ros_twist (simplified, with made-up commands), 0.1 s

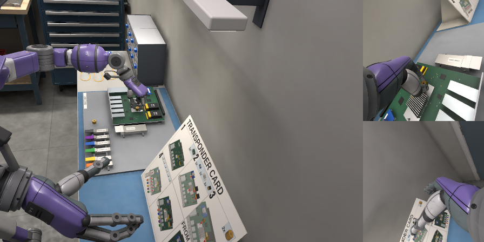R 421 -356 414, 86 43 -27, 35 -89 -30, 96, tips 15 -12 123, 21 106 124, 4 106 125, -13 107 122. L 567 368 54, 0 1 -100, -81 58 1, 0, tips 15 -37 123, 16 -60 124, 7 -44 65, -10 -41 58. Base. Camera 397 -669 815, 28 74 -61, 96 -26 11

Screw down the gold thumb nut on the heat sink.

right_twist: {linear: {x: 0.000, y: 0.000, z: 0.000}, angular: {x: 0.00, y: 0.00, z: 0.00}}
right_gripper: {position: 0.096}
right_thumb: {thumb_x: 0.000, thumb_y: 0.000, thumb_z: 0.000}
right_index: {index_x: 0.000, index_y: 0.000, index_z: 0.000}
right_middle: {middle_x: 0.000, middle_y: 0.000, middle_z: 0.000}
right_ring: {ring_x: 0.000, ring_y: 0.000, ring_z: 0.000}
left_twist: {linear: {x: -0.003, y: -0.003, z: 0.002}, angular: {x: -0.02, y: -0.02, z: -0.12}}
left_gripper: {position: 0.000}
left_thumb: {thumb_x: -0.001, thumb_y: 0.016, thumb_z: 0.012}
left_index: {index_x: -0.010, index_y: -0.014, index_z: 0.021}
left_middle: {middle_x: 0.000, middle_y: -0.010, middle_z: 0.001}
left_ring: {ring_x: 0.000, ring_y: 0.000, ring_z: 0.000}
cmd_vel: {linear: {x: 0.000, y: 0.000}, angular: {z: 0.00}}
